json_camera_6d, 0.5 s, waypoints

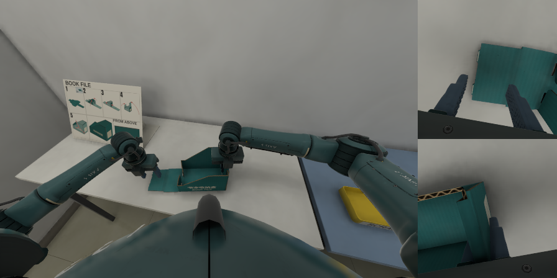R 66 123 577, 0 67 74, 100 -3 2, 8. L -243 152 587, 8 66 75, 100 -5 -7, 56. Base. Head 0 46. Camera 578, 0 -70 -71
{"right": {"position": [0.066, 0.123, 0.577], "rotation": [-0.034, -0.742, 0.669, 0.999, -0.026, 0.021], "gripper": 0.008}, "left": {"position": [-0.243, 0.152, 0.587], "rotation": [0.004, -0.750, 0.662, 0.996, -0.053, -0.066], "gripper": 0.056}, "base": [0.000, 0.000, 0.000], "head": [0.002, 0.798]}

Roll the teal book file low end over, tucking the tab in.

{"right": {"position": [0.068, 0.133, 0.589], "rotation": [-0.035, -0.720, 0.693, 0.999, -0.037, 0.011], "gripper": 0.006}, "left": {"position": [-0.247, 0.157, 0.594], "rotation": [-0.048, -0.720, 0.693, 0.997, -0.073, -0.008], "gripper": 0.056}, "base": [0.000, 0.000, 0.000], "head": [0.002, 0.798]}
